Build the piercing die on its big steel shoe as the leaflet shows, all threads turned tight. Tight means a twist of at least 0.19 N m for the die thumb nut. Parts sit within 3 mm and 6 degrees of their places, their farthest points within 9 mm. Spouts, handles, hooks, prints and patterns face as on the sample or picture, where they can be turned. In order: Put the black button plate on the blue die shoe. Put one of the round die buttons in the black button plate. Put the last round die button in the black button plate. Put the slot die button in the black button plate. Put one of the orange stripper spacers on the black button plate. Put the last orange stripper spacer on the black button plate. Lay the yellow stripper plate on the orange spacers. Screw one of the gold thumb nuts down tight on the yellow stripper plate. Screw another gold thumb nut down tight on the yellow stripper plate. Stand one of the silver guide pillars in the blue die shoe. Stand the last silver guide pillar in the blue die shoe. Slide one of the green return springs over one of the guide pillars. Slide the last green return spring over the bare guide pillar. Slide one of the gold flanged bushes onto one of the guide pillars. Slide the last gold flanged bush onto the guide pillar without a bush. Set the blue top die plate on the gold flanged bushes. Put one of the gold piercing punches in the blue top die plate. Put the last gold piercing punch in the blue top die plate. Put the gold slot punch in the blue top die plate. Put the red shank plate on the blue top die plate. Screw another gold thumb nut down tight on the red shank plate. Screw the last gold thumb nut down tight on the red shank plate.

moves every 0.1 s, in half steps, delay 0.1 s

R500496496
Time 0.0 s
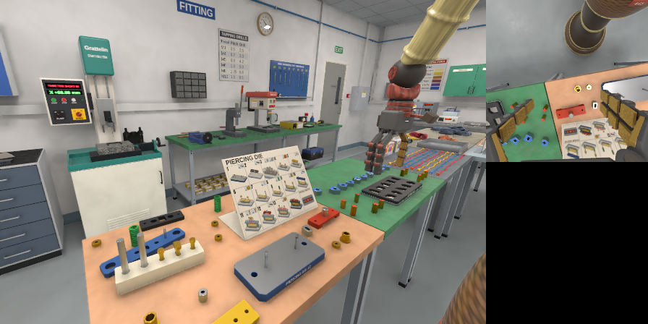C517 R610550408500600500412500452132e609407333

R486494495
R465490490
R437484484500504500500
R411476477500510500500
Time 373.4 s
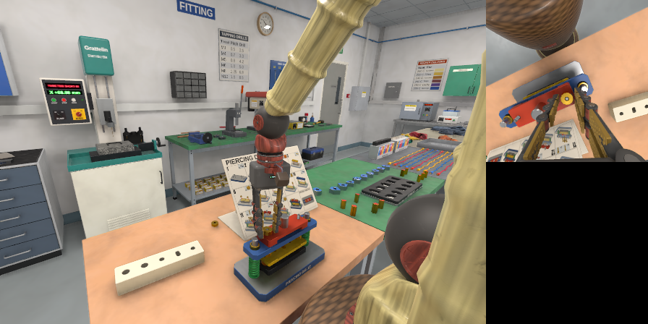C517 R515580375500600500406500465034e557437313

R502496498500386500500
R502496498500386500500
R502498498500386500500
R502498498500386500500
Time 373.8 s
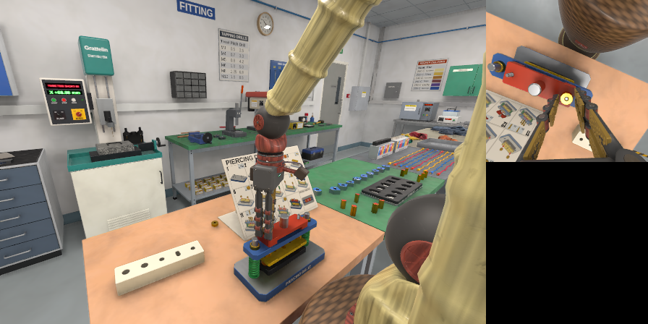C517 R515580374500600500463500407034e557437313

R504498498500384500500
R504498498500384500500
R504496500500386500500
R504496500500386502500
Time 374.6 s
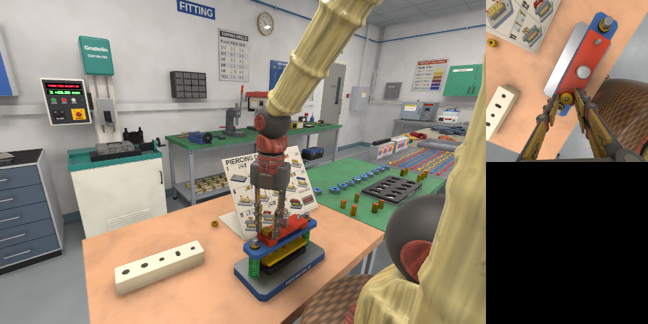C517 R516580374500600500596500472034e557437313

R504496500500404500500
R504498500500426502500
R504498498500458502500
R504498498500484500500
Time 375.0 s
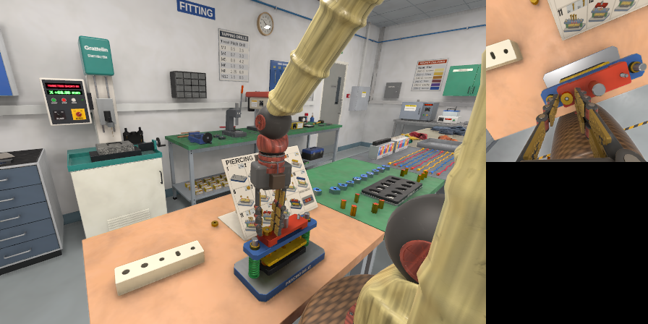C517 R516580374499600500594501534034e557437313

hold
R502498500500500500466
hold
hold
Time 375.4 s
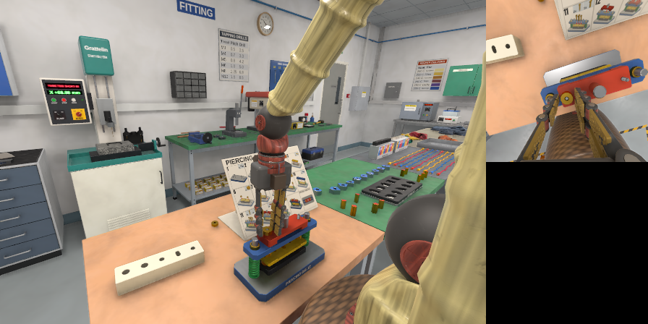C517 R516580374500600500593500537034e557437313

hold
hold
hold
hold
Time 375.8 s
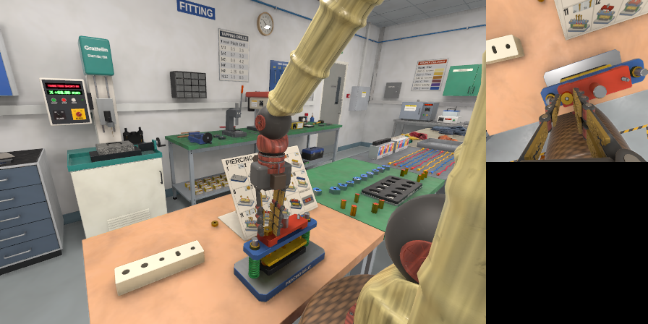C517 R516580374499600500593500537026e557437313

hold
hold
hold
R502496500500528500500
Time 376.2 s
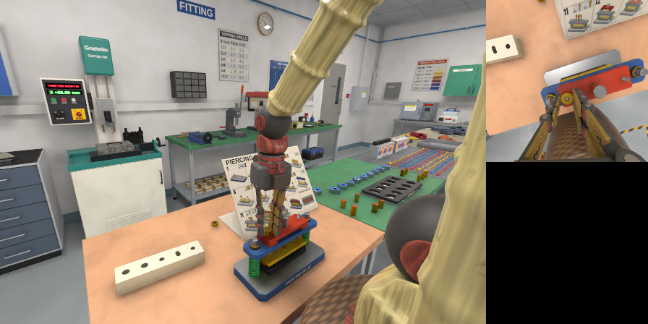C517 R516580374499600500593501537025e557437313

R502496500500558500500
R502496500500586500500
R502496500500602500500
R502496500500610500500
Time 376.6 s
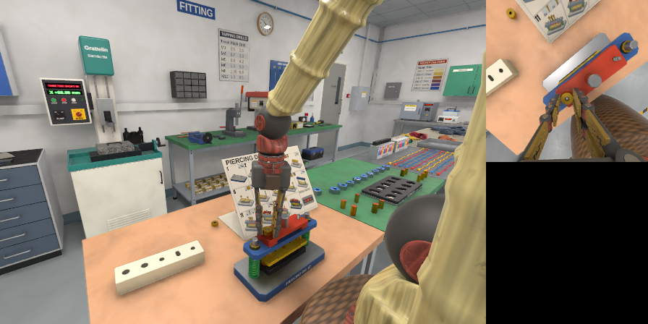C517 R515580374500600500600500491025e557437313

R502496500500612500500
R502496500500614500500
R502496500500614500500
R502496500500614500500
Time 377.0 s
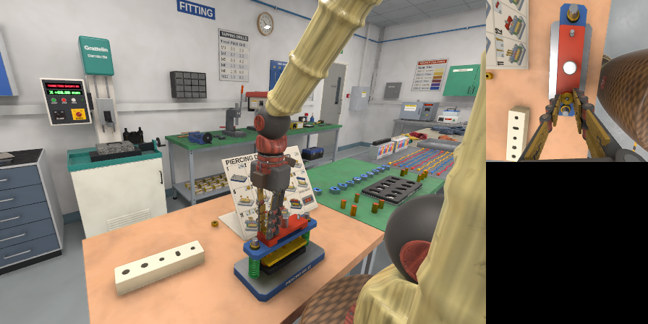C517 R515580374500600500561500421025e557437313

R504496500500612500500
R504496500500612500500
R504496500500614500500
R502496498500616500500
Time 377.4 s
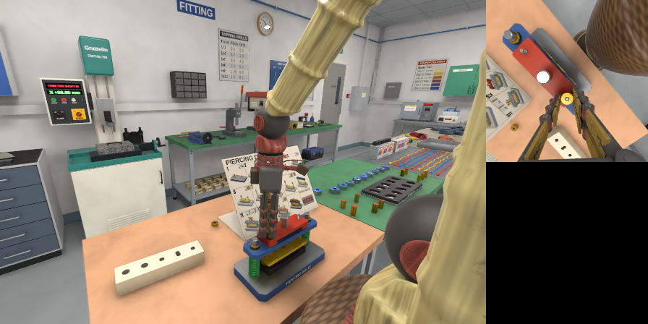C517 R515580375500600500486500401026e557437313

R502496498498618500500
R502496500498618500500
R502498500500618500500
R502498500500620500500
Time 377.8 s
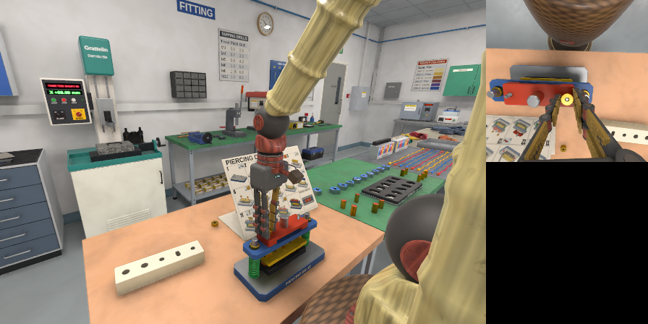C517 R515580375500600499418500442026e557437314

R504498500500618500500
R504498500500618500500
R504498500502618500500
R504498500502618500500
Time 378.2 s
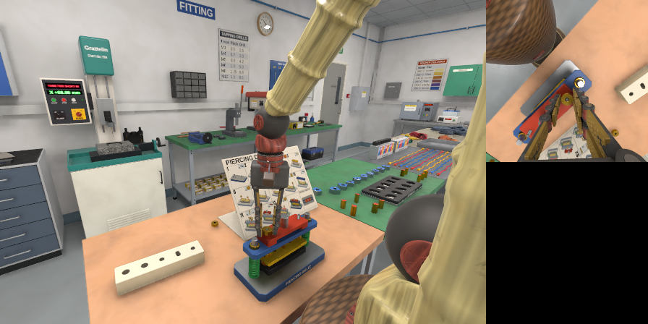C517 R515580375500600499402501521026e556437314

R506498498500616502500
R506498498500618500500
R506498498500618498500
R506498498500618498500
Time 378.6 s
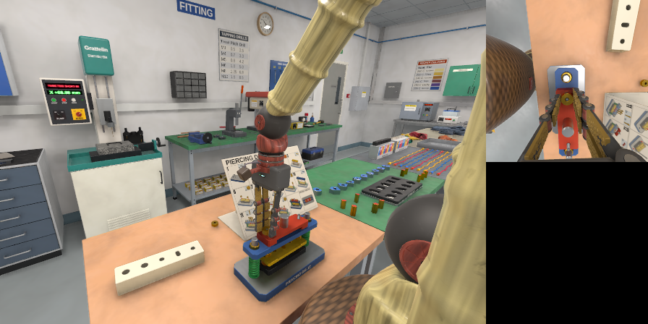C517 R515580375499600500448500586026e557437314

R506498496500616500500
R506498496500600500500
R506498496498578500500
R506498496498548498500
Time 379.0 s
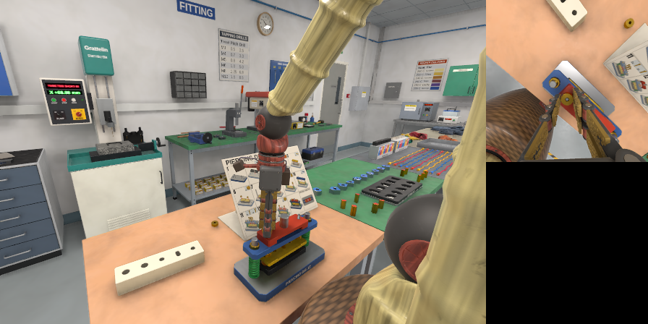C517 R515580375499600500519500598026e557436313

hold
hold
hold
R506498496500522500500
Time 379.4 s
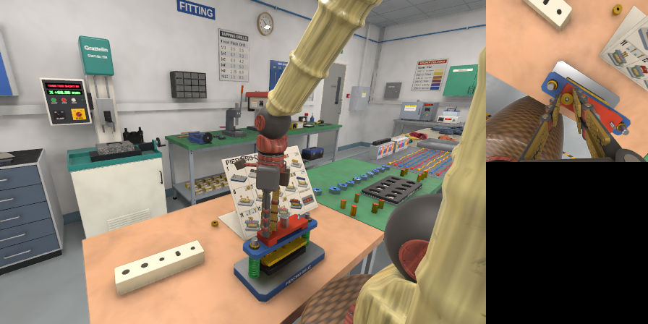C517 R515580375499600500532500595025e557436313

R506498496500542500500
R506498496498552500500
R506498496498550500500
R506498496500532500500
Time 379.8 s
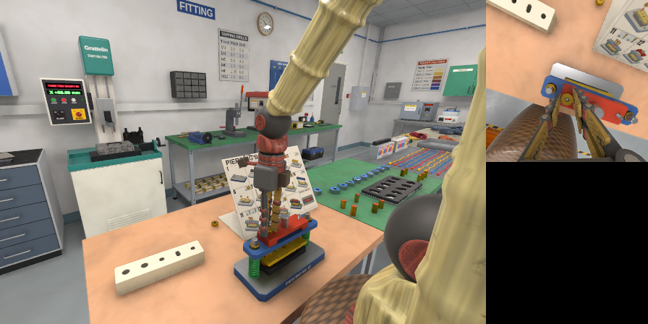C517 R515580375499600500555501583026e557436313

R506498496500514500500
hold
hold
R506498496498502498511
hold
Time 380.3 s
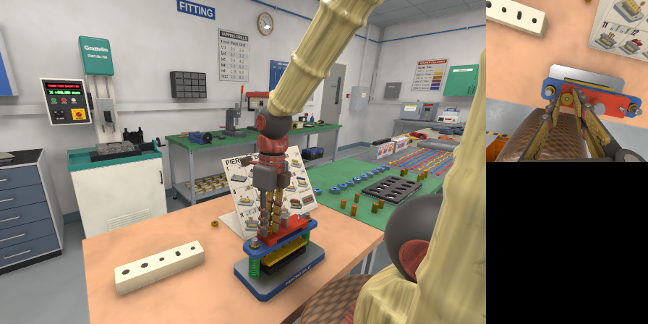C517 R516580375499600500562500578025e557436313

hold
hold
R504498498500502500500
hold
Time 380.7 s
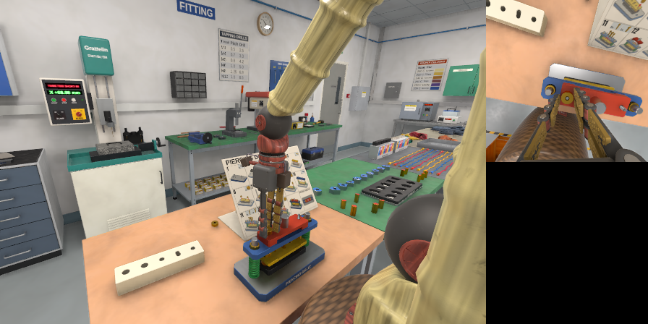C517 R516580374499600500563501578034e557436313

R500488502
R498468502
R481458515498490498500
R454468535498474496500
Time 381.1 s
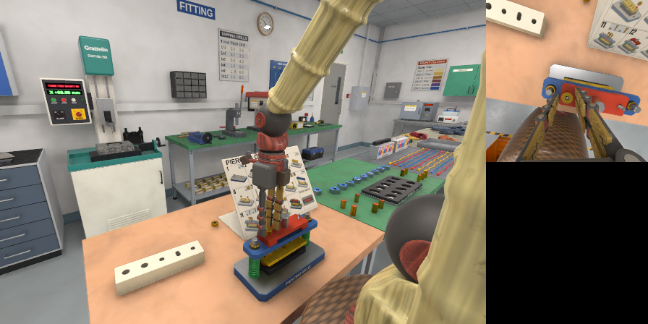C517 R515577375499600500563500577037e558436311

R429492552496458494507
R419518559496446494500
R422532563496440492500
R426536562498438492500
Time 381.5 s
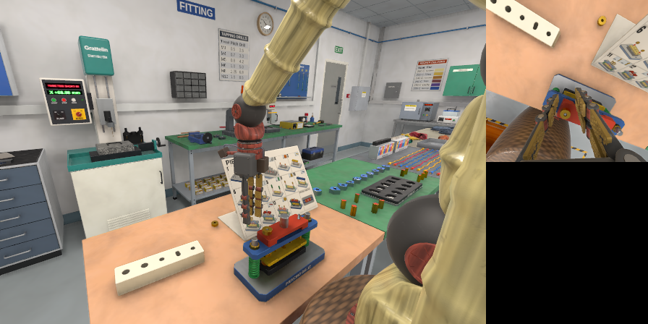C517 R502575384504600498540501592037e548438323

R432538566500440494500
R440540572502440494500
R449540581502438494500
R453540587504438494500
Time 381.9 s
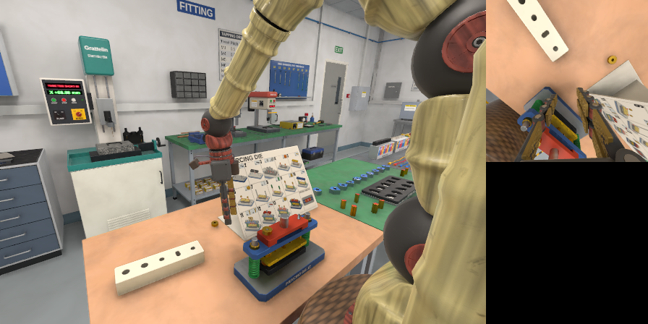C517 R487584398511599499497501600044e532446340

R459540593504440494500
R467540594506440494500
R473542594506442496500
R475544592506450496500
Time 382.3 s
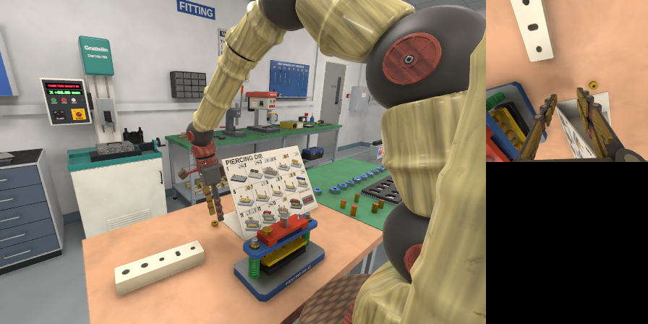C517 R477593417516599506455502589044e520457353

R480542577506464498500
R487538553
R496528528
R501516510
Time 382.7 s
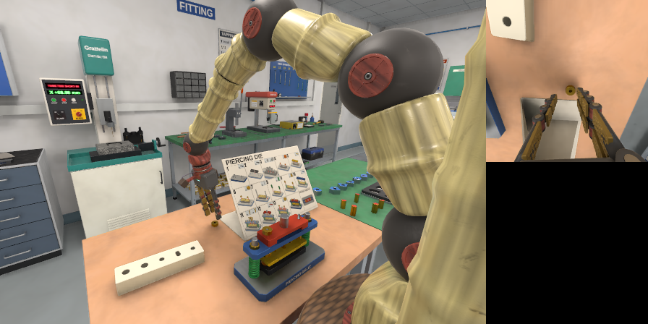C517 R471603433516598512433502574044e513467363

R504508502
R504504500
hold
R502498500
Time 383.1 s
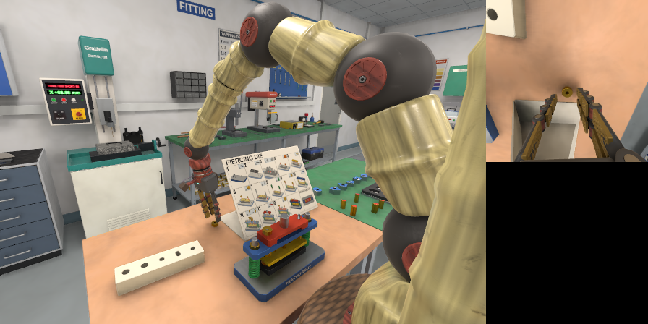C517 R471606434516598513433501575044e512469364

R502498500
hold
R502496498500498500500
hold
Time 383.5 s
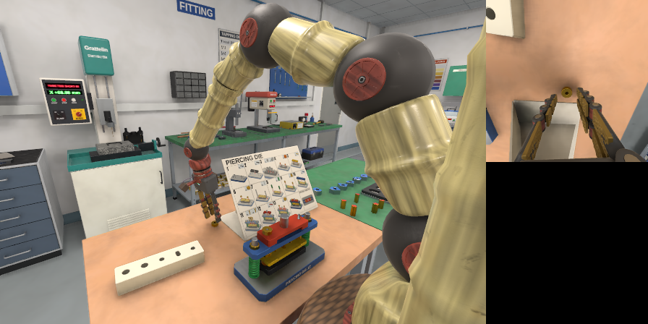C517 R471607434516598513433500575044e512469365

hold
R504510500
R506522502
R506528502
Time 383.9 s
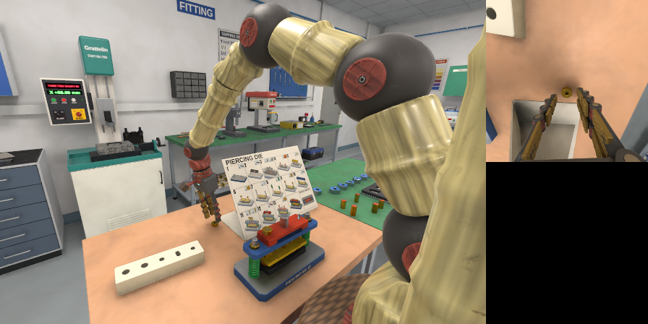C517 R471607434515598514433500574044e512469365

R504522502
R504514498
R504508498
Re500516500
